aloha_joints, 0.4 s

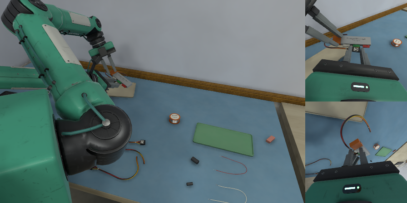R joints 118 -17 132 75 27 76 154, 630 -419 181, -34 -28 -90, -4 -95 31, 20. L joints 93 -16 -105 73 -142 23 51, 565 -412 152, 37 -83 -42, -92 -28 -26, 26. Torso joints 579. Camera -286 -185 657, 74 -37 -57, -42 -91 4
[1.622, -0.285, -1.837, 1.268, -2.478, 0.404, 0.882, 0.24, 2.062, -0.303, 2.304, 1.302, 0.464, 1.324, 2.680, 0.19, 0.579]

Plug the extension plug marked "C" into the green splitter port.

[1.614, -0.287, -1.829, 1.262, -2.493, 0.398, 0.882, 0.00, 2.068, -0.300, 2.310, 1.310, 0.480, 1.319, 2.688, 0.00, 0.579]
